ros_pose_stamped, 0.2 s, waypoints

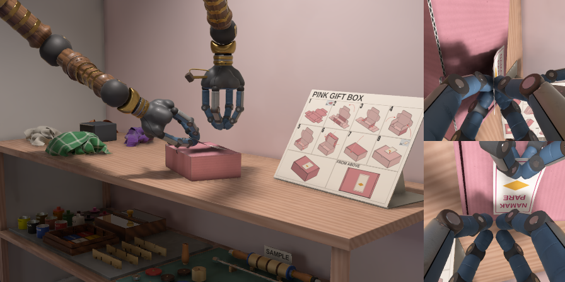R 777 -216 160, 0 0 -100, 83 55 0, 14, tips 0 -17 179, 16 0 179, 0 17 179, -16 0 179. L 704 -161 113, 84 -17 -52, 50 62 60, 1, tips 0 10 179, 11 -1 178, 0 -11 179, -11 0 178. Base. Camera -233 -1665 373, 55 82 -15, 83 -56 0
right_pose: {position: {x: 0.7774, y: -0.2156, z: 0.1602}, orientation: {x: -0.474, y: -0.881, z: -0.001, w: 0.002}}
right_gripper: {position: 0.0141}
right_thumb: {thumb_x: 0.0000, thumb_y: -0.0168, thumb_z: 0.1789}
right_index: {index_x: 0.0163, index_y: 0.0002, index_z: 0.1786}
right_middle: {middle_x: 0.0000, middle_y: 0.0169, middle_z: 0.1789}
right_ring: {ring_x: -0.0162, ring_y: 0.0001, ring_z: 0.1788}
left_pose: {position: {x: 0.7036, y: -0.1612, z: 0.1130}, orientation: {x: 0.411, y: 0.767, z: 0.141, w: 0.471}}
left_gripper: {position: 0.0015}
left_thumb: {thumb_x: 0.0000, thumb_y: 0.0101, thumb_z: 0.1785}
left_index: {index_x: 0.0110, index_y: -0.0006, index_z: 0.1784}
left_middle: {middle_x: -0.0001, middle_y: -0.0110, middle_z: 0.1786}
left_ring: {ring_x: -0.0114, ring_y: -0.0003, ring_z: 0.1777}
base: {forward: 0.0000, left: 0.0000, turn_left: 0.000}

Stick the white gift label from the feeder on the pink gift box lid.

right_pose: {position: {x: 0.7758, y: -0.1784, z: 0.1522}, orientation: {x: -0.471, y: -0.882, z: 0.000, w: 0.000}}
right_gripper: {position: 0.0145}
right_thumb: {thumb_x: 0.0000, thumb_y: -0.0170, thumb_z: 0.1789}
right_index: {index_x: 0.0167, index_y: 0.0003, index_z: 0.1788}
right_middle: {middle_x: -0.0001, middle_y: 0.0172, middle_z: 0.1787}
right_ring: {ring_x: -0.0166, ring_y: 0.0002, ring_z: 0.1790}
left_pose: {position: {x: 0.7036, y: -0.1612, z: 0.1130}, orientation: {x: 0.412, y: 0.768, z: 0.145, w: 0.469}}
left_gripper: {position: 0.0000}
left_thumb: {thumb_x: -0.0010, thumb_y: -0.0001, thumb_z: 0.1728}
left_index: {index_x: -0.0012, index_y: 0.0003, index_z: 0.1713}
left_middle: {middle_x: 0.0008, middle_y: 0.0011, middle_z: 0.1716}
left_ring: {ring_x: -0.0011, ring_y: -0.0003, ring_z: 0.1714}
base: {forward: -0.0001, left: -0.0003, turn_left: 0.000}
